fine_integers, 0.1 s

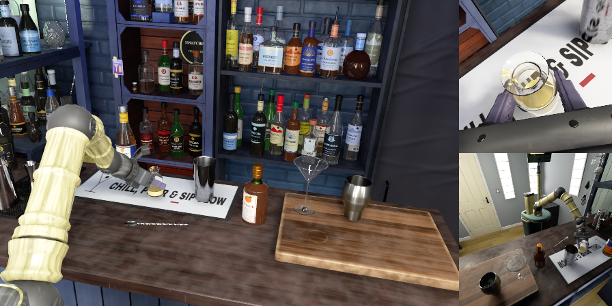R 738 -187 1042, 50 -60 -62, -77 -64 0, 53. Camera -472 -261 1677, 91 -13 -40, -13 -99 4
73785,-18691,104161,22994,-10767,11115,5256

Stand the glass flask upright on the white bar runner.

73785,-18679,104190,22990,-10764,11123,4264
